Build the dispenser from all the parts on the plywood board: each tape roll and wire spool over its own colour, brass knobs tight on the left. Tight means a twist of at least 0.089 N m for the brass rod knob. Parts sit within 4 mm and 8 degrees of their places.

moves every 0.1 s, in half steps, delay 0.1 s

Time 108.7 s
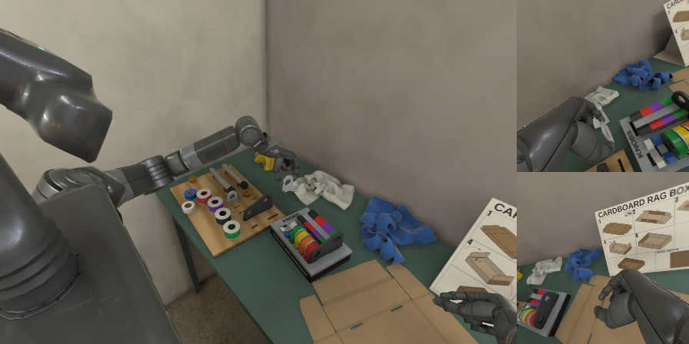C537 R593632322447562558584526548004t515533624i516560625m506544574r490540566l479539560e553623222 L528638421513597479415500448024t515480624i515427625m506456567r491459560l479460555e427615404

L532542382498504500500
L502556410498504500500
L484560438
L478554460500502498500
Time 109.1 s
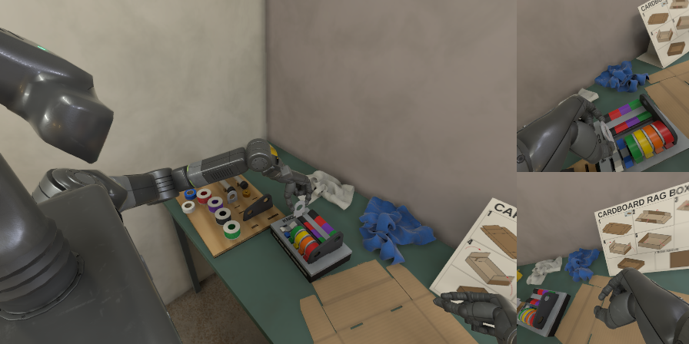C537 R593632322447562558584526548004t515533624i516560625m506544574r490540566l479539560e553623222 L531648402513597478414500450024t515480624i515427625m506456567r491459560l479460555e427622399

L484544472
L490534482
L496526488
L498516492
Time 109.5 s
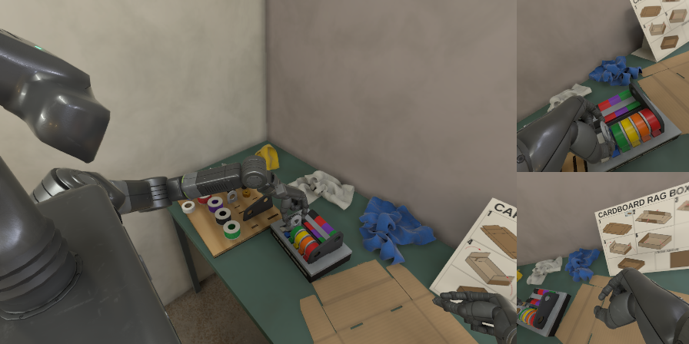C537 R593632322447562558584526548004t515533624i516560625m506544574r490540566l479539560e553623222 L529656398513597478413500450024t515480624i515427625m506456567r491459560l479460555e424626397

L498508496
hold
L498500500
hold
hold
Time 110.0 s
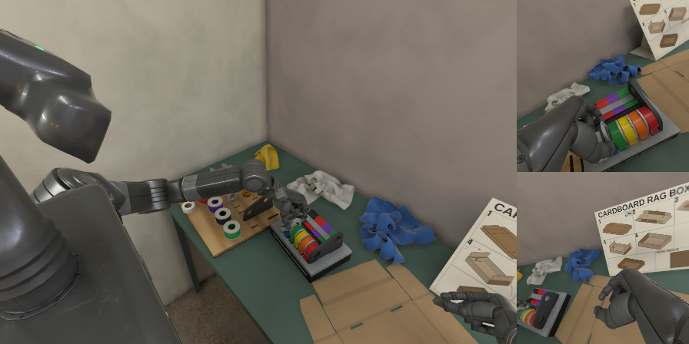C537 R593632322447562558584526548004t515533624i516560625m506544574r490540566l479539560e553623222 L529658397513597478413500450024t515480624i515427625m506456567r491459560l479460555e424627396

hold
hold
hold
L496498500
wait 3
L498502496
L498506494502500502500
L500508494
L500508496
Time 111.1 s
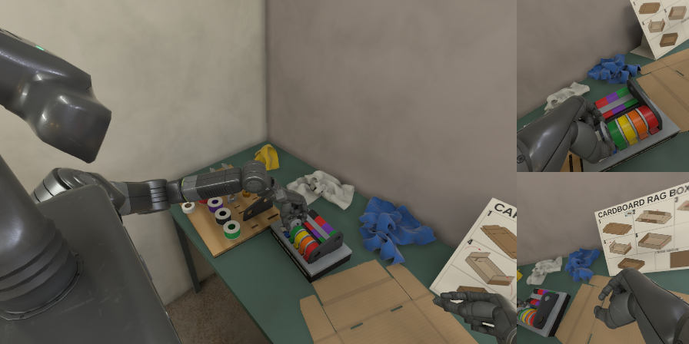C537 R593632322447562558584526548004t515533624i516560625m506544574r490540566l479539560e553623222 L529659397513597478413500450024t515480624i515427625m506456567r491459560l479460555e424627396

L498510498
L498512498
L498506500
hold
